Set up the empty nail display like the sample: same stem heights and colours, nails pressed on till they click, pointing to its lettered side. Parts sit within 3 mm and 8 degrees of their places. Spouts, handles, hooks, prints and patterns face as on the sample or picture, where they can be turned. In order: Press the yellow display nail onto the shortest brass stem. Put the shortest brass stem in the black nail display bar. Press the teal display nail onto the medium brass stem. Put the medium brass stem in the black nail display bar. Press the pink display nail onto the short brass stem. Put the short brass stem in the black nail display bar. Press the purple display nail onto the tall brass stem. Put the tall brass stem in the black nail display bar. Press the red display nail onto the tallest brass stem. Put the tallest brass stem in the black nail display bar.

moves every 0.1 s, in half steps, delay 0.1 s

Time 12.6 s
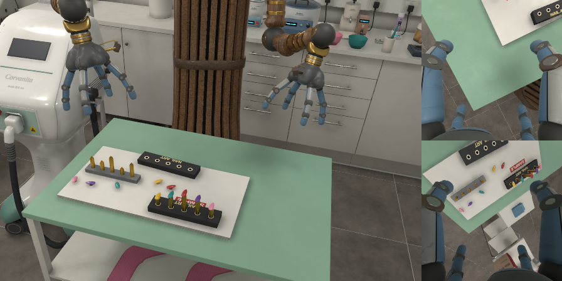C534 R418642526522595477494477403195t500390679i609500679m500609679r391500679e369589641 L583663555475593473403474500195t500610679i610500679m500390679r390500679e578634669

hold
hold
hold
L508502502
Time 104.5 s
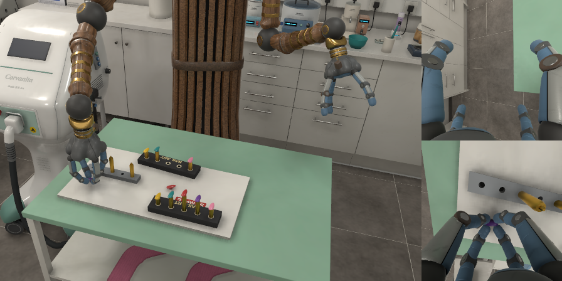C534 R406714520500600499565499424017t500482679i519499679m499519679r481500679e396603617 L634656557524582448408502460195t500610679i610500679m500390679r390500679e576639681

R538438512500526500500e484498514
R546446512500532500500e492500508
R552454513502534500500
R554464515502534500500
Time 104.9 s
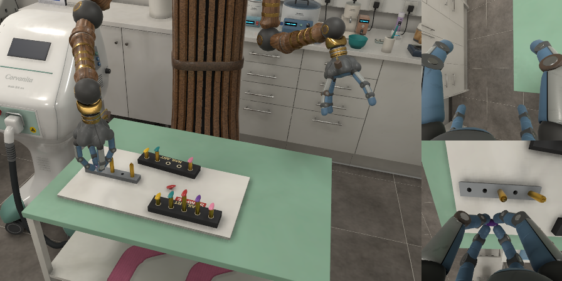C534 R415702522500600499546500411017t500482679i519499679m499518679r481500679e393604621 L634656557524582448408502460195t500610679i610500679m500390679r390500679e576639681

R554468513500534498500
R552474513500534498500r505498497
R552478515502534500500
R552484515500534500500
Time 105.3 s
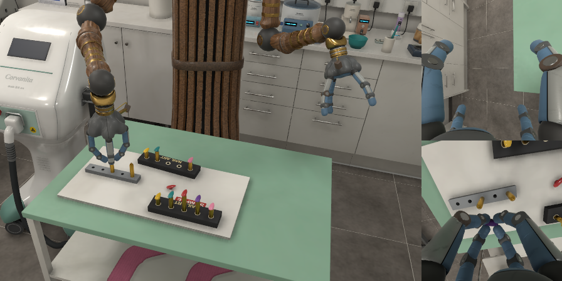C534 R426696525500600500522500402017t500482679i519499679m499518679r481500679e396608624 L634656557524582448408502460195t500610679i610500679m500390679r390500679e576639681

R552490515500534500500e520516500
R552498515500534500500e524516498
R548506515500532500500e528516498
R538520510500524500500
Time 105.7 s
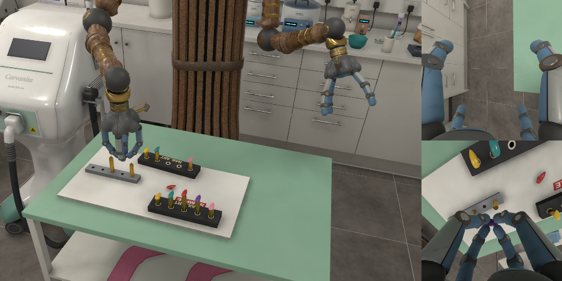C534 R437696528500600500496500400017t500482679i519499679m499518679r481500679e401612625 L634656557524582448408502460195t500610679i610500679m500390679r390500679e576639681

R524526506500516500500
R514518506
hold
R500498502500500500500
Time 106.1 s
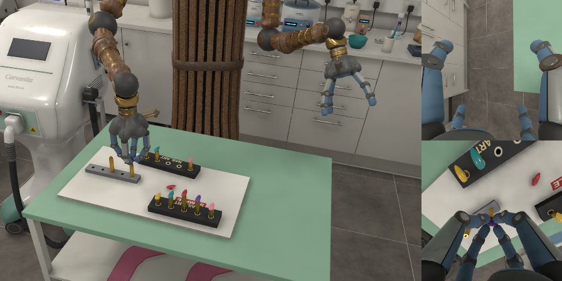C534 R441700528500600500489500401017t500482679i519499679m499518679r481500679e404614625 L635656557524582448408502460195t500610679i610500679m500390679r390500679e576639681

hold
R500500502
R500502502
R500506502
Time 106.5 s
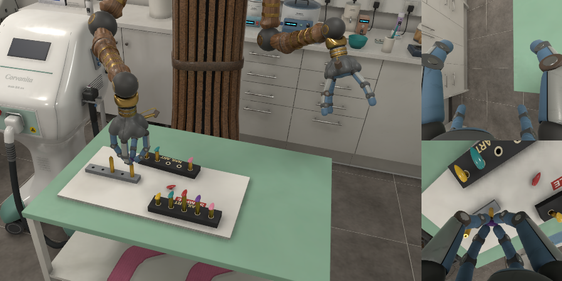C534 R441700528500600500489500401017t500482679i519499679m499518679r481500679e404614625 L634656557524582448408502460195t500610679i610500679m500390679r390500679e576639681

R500506502i496500498m501496498r506499497
R500508502
R502508502
R502508502
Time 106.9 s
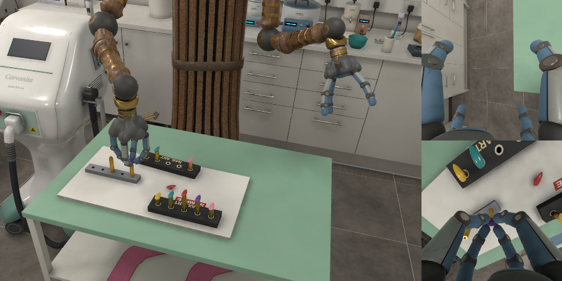C534 R440702528500600500489500401017t500482679i519499679m500518679r482500679e405614625 L634656557524582448408502460195t500610679i610500679m500390679r390500679e576639681

hold
hold
R500510502t500505497i493501496m501493497r508499496
R500518502t500512493i482501490m501483491r518499489
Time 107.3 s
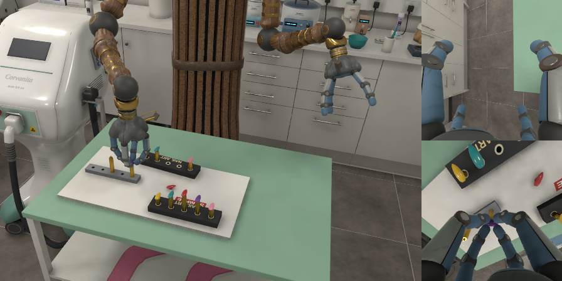C534 R440703528500600500489500401017t500482679i518499679m500518679r482500679e405614625 L635656557524582448408502460195t500610679i610500679m500390679r390500679e576639681

R502522504t500520488i472501482m501472483r529499481
R502526504t500522486i467501477m501467477r533499477
R500528504i468502478r532499478
R500526504
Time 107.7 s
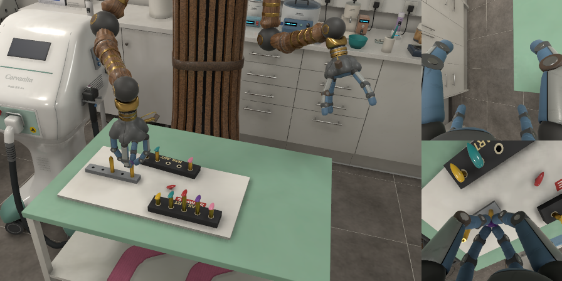C534 R440704528499600499489499401011t500485677i512495675m496515677r484504677e406614624 L635656558524582448408502460195t500610679i610500679m500390679r390500679e576639681

R500516502i474505481
R500506502
R500506504
R500506504500500498500
